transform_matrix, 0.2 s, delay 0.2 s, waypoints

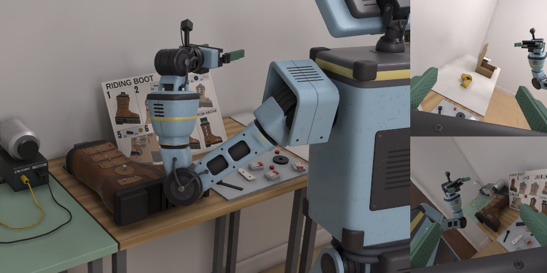R 345 -203 485, 12 99 -7, 93 -14 -35, 110. L 300 335 462, 54 -84 -7, -83 -55 9, 110. Base. Camera -1252 956 978, 85 -32 -42, -33 -94 5
right matrix: 0.356 0.926 0.124 0.345 0.025 -0.142 0.990 -0.203 0.934 -0.350 -0.073 0.485; gripper: 0.110
left matrix: 0.116 -0.833 0.541 0.300 -0.009 -0.545 -0.838 0.335 0.993 0.092 -0.070 0.462; gripper: 0.110
base: 0.000 0.000 0.000

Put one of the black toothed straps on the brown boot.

right matrix: 0.356 0.927 0.120 0.343 0.023 -0.137 0.990 -0.204 0.934 -0.349 -0.070 0.485
left matrix: 0.113 -0.833 0.541 0.298 -0.010 -0.546 -0.838 0.334 0.994 0.089 -0.070 0.464
base: 0.014 0.009 -0.056
